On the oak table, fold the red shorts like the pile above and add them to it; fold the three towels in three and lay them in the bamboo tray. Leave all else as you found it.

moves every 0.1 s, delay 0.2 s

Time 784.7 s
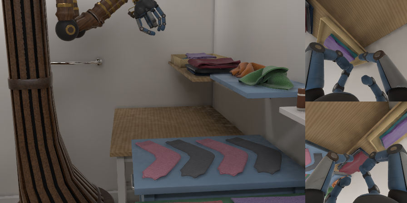C512 R505500711549587507587451509033t500475676i534500632m500527679r466500633e392498665 L500501802548587503413548492032t500524677i535500632m500473679r466500632e380497779

R494501475 L488500493
R496501484499501499500e489499502 L492500496500500500500
R498500492e494499503 L496500498e494499511
Le497499507
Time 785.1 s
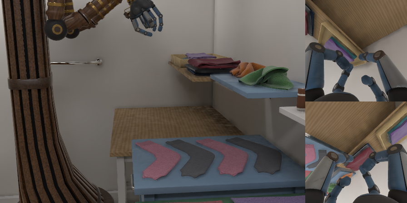C512 R502501698549587506586450509033t500475676i534500632m500527679r466500633e385497664 L494501799549587504414550492032t500524677i535500632m500473679r466500632e373497790

hold
hold
hold
hold
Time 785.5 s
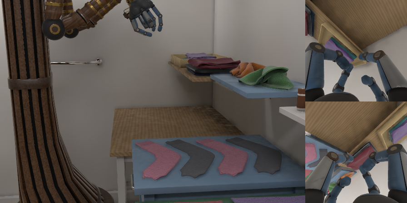C512 R502501697550586505586450509033t500475676i534500632m500527679r466500633e383497665 L494502799549587504414550492032t500524677i535500632m500473679r466500632e371497794

R499500499
hold
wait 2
L499500499500500499500t500504502i501500505m500496501r499500505
Lt500525507i511500525m500476506r489500525
